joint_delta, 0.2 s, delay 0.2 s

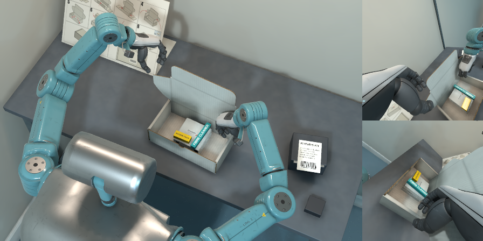R joints 84 28 -63 79 83 -80 -36, 579 -118 906, 3 -18 -98, 17 97 -18, 24, tips 15 27 124, 21 66 125, 4 66 125. L joints 93 32 -38 90 74 -100 34, 571 158 1130, -12 -26 -96, -94 33 3, 36, tips 15 -22 124, 21 -72 125, 4 -72 125. Torso joints 232. Base. Camera -263 -436 2454, 45 27 -85, 50 -87 -1

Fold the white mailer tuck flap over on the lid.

R500501500501500500500501t500500500i500500500m500499499 L543357453306405569597501t500500500i500500500m500500500 B500500500
